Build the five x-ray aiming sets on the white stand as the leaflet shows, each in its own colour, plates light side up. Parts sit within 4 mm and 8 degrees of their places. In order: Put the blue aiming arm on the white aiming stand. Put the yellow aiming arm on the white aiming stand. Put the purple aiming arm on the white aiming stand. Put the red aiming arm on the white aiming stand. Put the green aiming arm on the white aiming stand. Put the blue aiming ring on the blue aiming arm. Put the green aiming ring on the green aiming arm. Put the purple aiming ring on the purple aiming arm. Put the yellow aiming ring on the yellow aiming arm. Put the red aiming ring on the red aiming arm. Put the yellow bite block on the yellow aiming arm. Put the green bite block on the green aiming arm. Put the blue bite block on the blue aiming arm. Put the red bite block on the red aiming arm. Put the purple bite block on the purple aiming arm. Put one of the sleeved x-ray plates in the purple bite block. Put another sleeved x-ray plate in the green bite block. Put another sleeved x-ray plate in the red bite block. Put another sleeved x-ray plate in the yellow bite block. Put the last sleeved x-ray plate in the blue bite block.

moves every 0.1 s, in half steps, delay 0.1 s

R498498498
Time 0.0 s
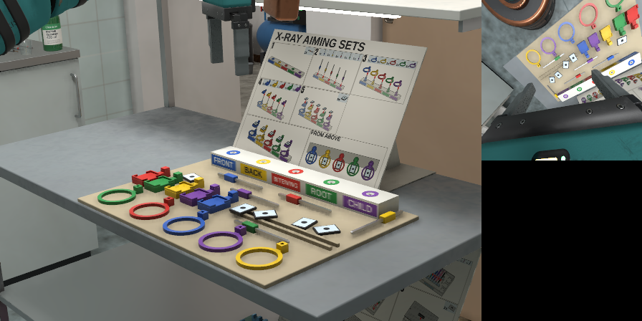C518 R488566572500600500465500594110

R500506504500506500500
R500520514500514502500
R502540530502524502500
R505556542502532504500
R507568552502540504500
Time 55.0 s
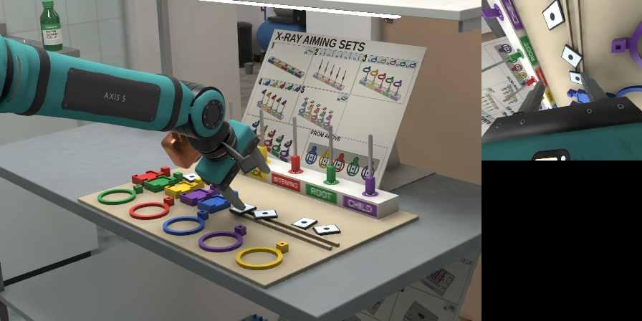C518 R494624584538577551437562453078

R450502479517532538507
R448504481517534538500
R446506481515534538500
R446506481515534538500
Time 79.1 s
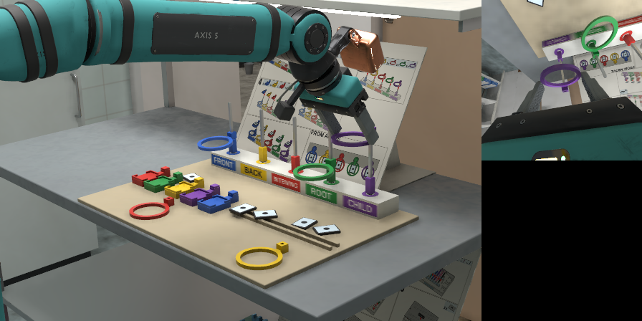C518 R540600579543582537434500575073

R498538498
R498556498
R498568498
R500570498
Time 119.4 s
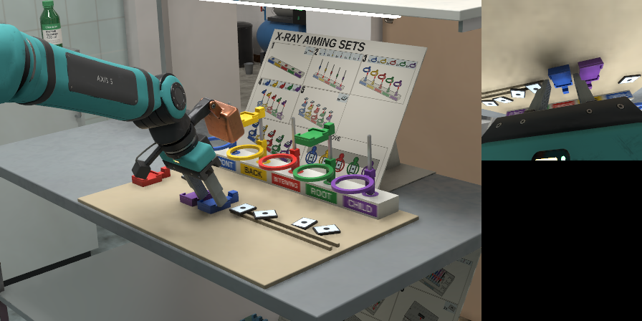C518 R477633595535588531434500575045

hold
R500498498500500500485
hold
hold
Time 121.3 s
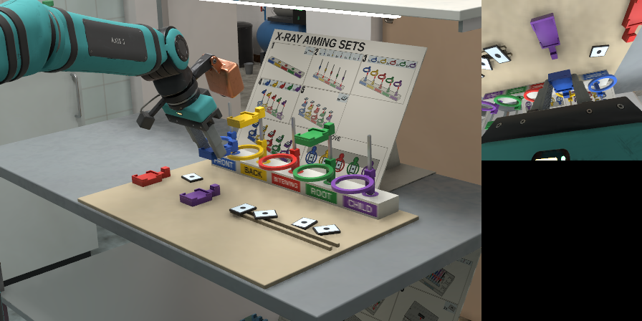C518 R476613622535589530434500575038

R480418622504500496500
R488422602504502496500
R495434578
R499456546504502498500
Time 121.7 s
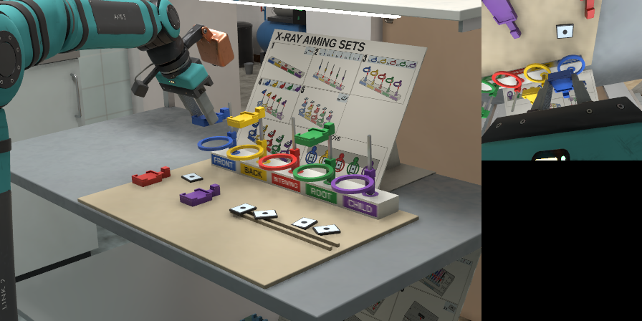C518 R474602641537588531434501575038

R500474522
hold
hold
hold
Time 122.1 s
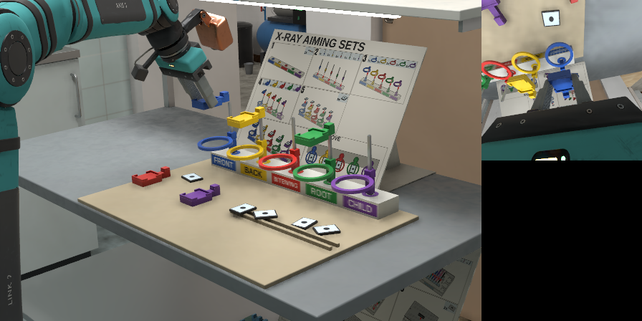C518 R474598646537587532435500576038

hold
R506498504
R512500510
R514500512
R510502508
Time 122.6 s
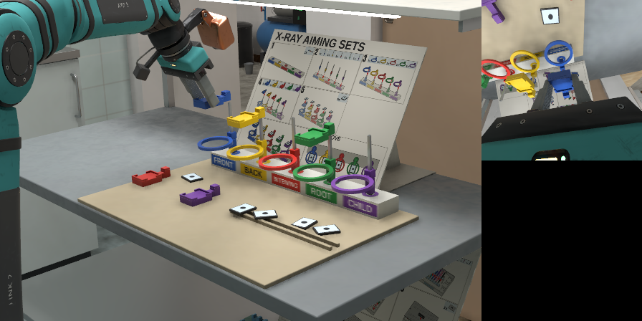C518 R476598648537587532435500576038

R506502502
R502506500
R500512498
R500518498
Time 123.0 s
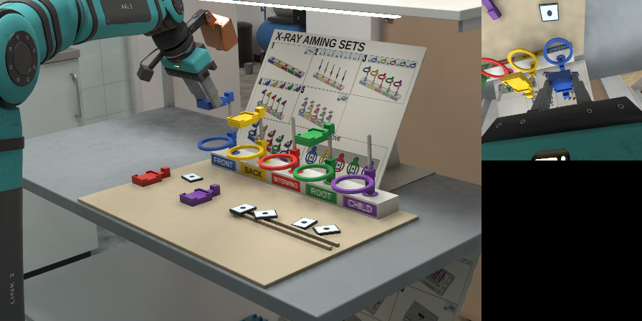C518 R476599648537587532435500576038

R498520498
R500520498
R498514498
hold
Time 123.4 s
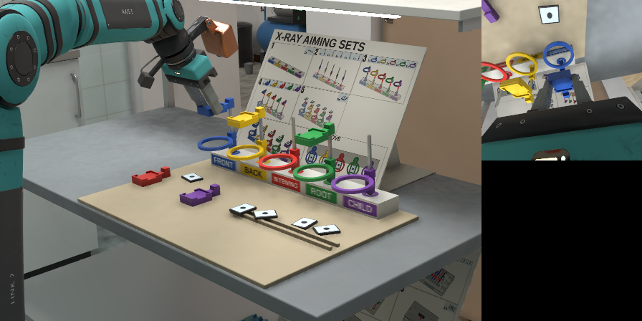C518 R476603648538587532435500576038

R498500498
hold
hold
R500498498500500502510
hold
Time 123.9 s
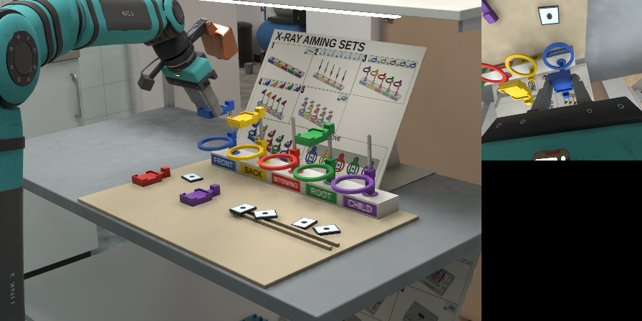C518 R476603648537587532435500576044

hold
hold
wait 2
R474500474494498504500
R447506451490498508500
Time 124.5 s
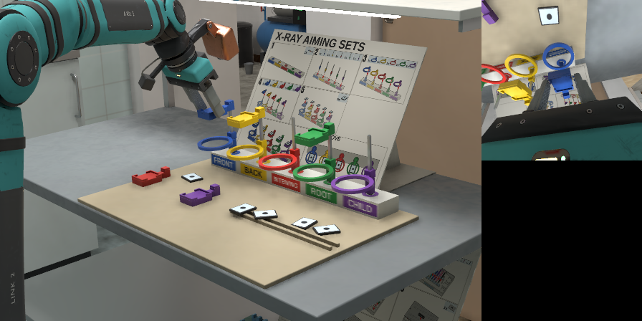C518 R475604647536588531434500575048

R417520425488500510500
R401536416
R393556428
R391572450500500500503
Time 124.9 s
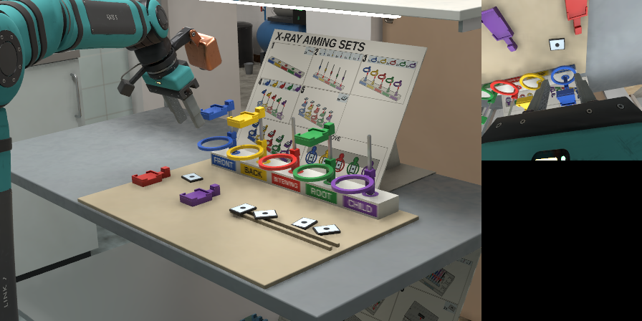C518 R460610635533590528435500576049

R396582478502500498500
R402586496504500496500
R418576507506500496500
R434562511506498496500
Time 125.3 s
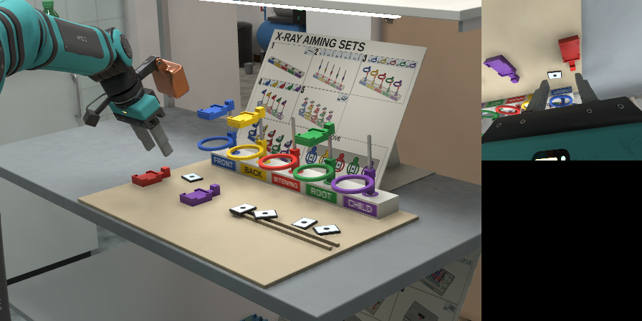C518 R445623635535589529435501576051

R460538509
hold
R492504500
hold
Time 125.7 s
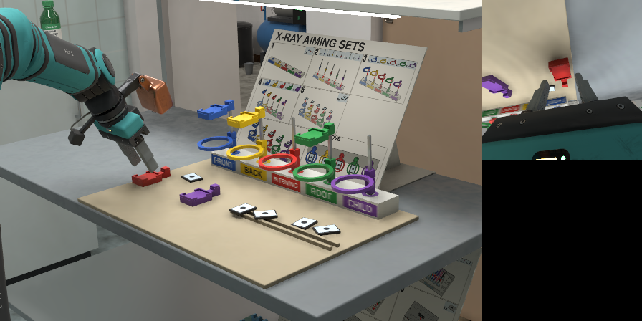C518 R442627636536588531434500575051

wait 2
R498512498
R500528498
R500538498
R500538498
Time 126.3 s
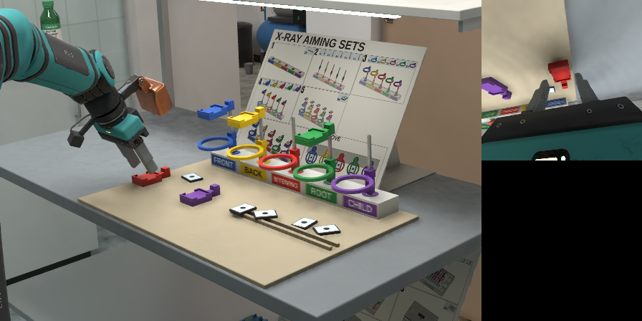C518 R441629636535588531434500575051

R498526498
hold
hold
R498498498500500500479
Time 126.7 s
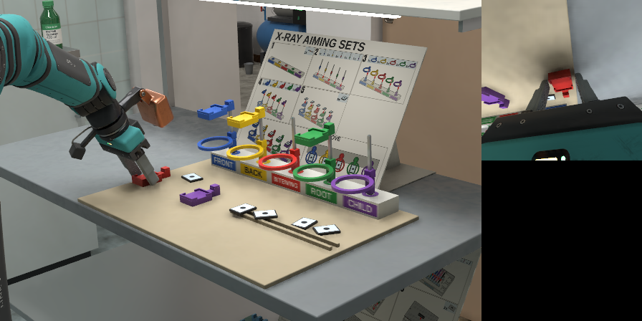C518 R441634636535588531434500575051

hold
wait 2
R500496496
hold
hold
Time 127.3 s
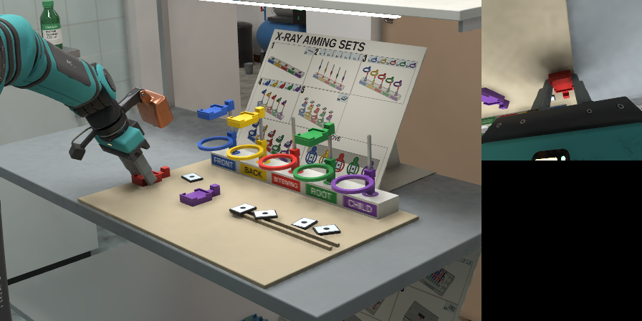C518 R441634636535588531434500575038

R500484498
R502468496
R514446486
R532428473
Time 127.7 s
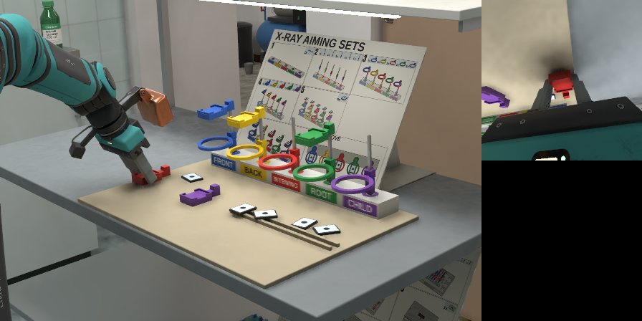C518 R442632636535588531434500575038

R551412459502500500500
R569404449
R583400441502500498500
R591400439
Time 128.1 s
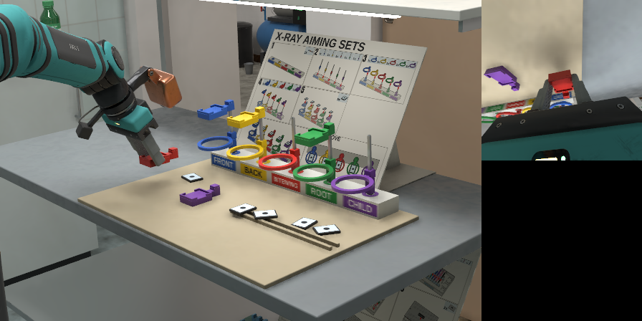C518 R450619630535588531434499575038

R601402436502500496500
R607410438502502496500
R617420442
R623434448502502496500
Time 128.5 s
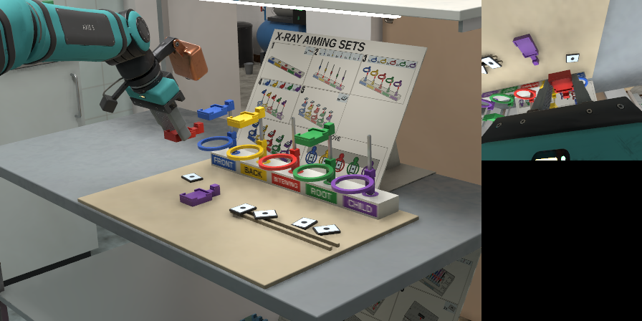C518 R465604620536588532434499575038

R631450456
R635466462
R634482470
R626496476
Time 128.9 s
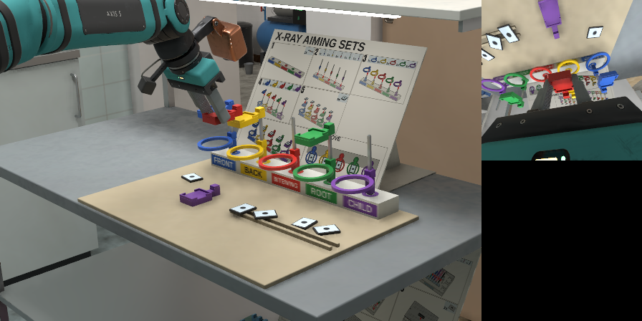C518 R486597613537587533434500575038

R606504482
R584506487
R552504491
hold
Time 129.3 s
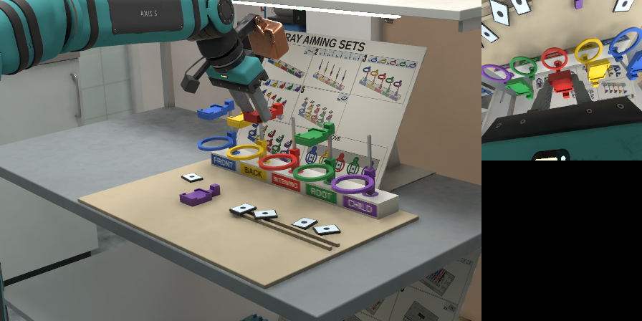C518 R504598611537587533434500575038

hold
hold
hold
R506500504
R512500510
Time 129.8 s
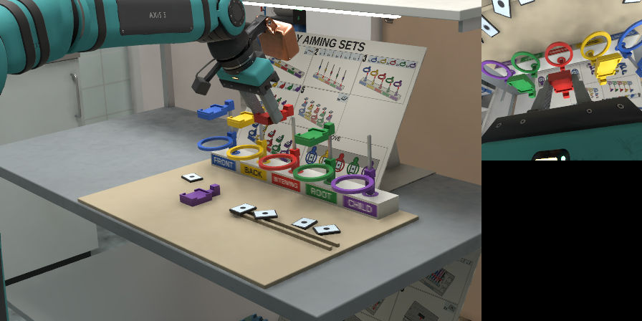C518 R505598611538587533434500575038

R514502510
R512500508
R506502502
R502506500
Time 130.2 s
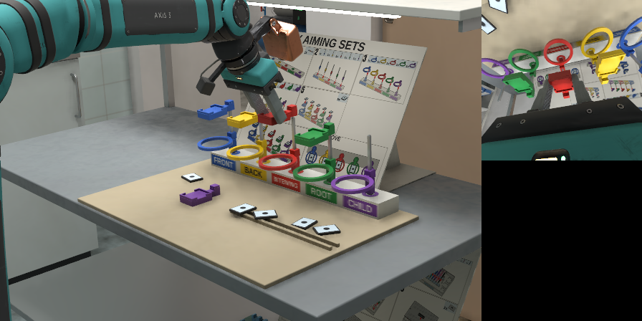C518 R507598612537587532434500576038

R500512498
R498518498
R498520498
R498522498
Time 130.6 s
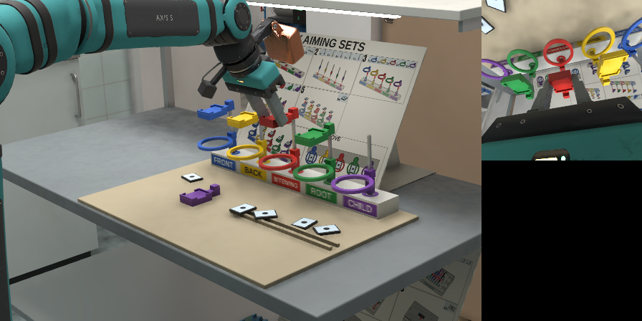C518 R507601613538587533434500576038

hold
R500508498
hold
hold
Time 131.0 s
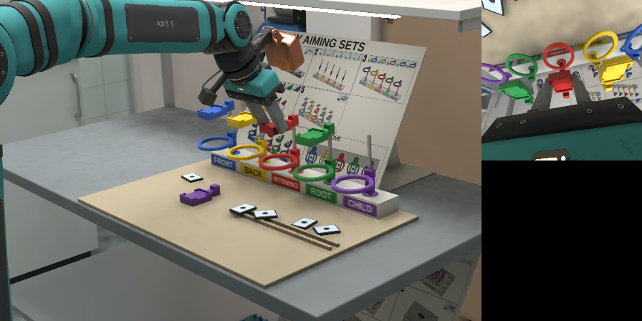C518 R507603613538587533434500575038

hold
R498498498498500500510
hold
hold
hold
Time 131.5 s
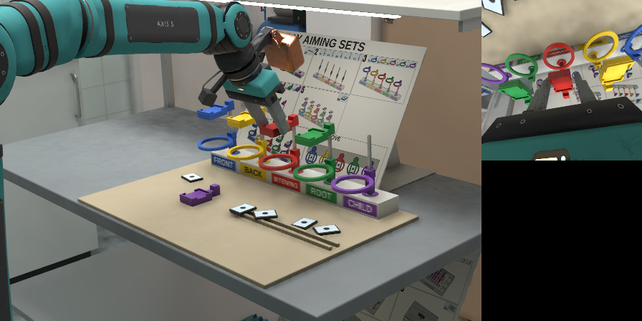C518 R507604613538587532434501575048

hold
hold
R480500478500500502500
R457504461
R437514443
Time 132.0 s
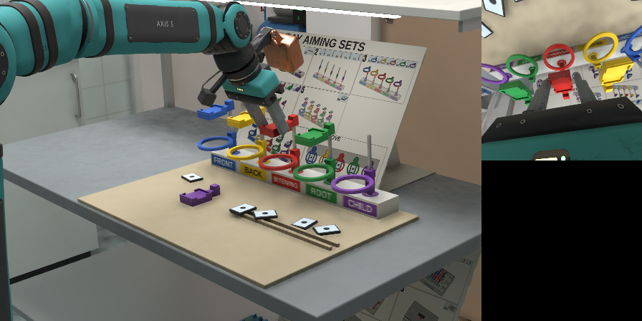C518 R505604611537587532434500576048

R427526439500502502500
R419544449
R409558465498502502503
R398566484498500502500
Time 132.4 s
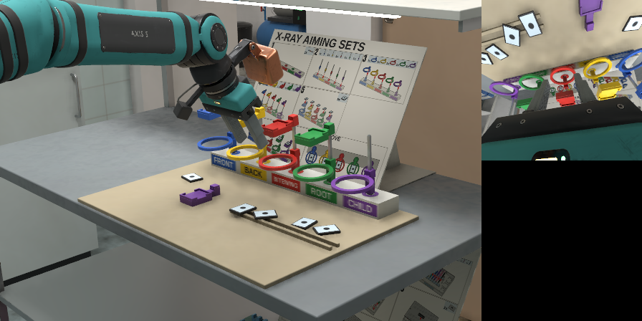C518 R491611603537588531435500576051

R394568498
R396568508498498502500
R402564512
R416554513500498502500
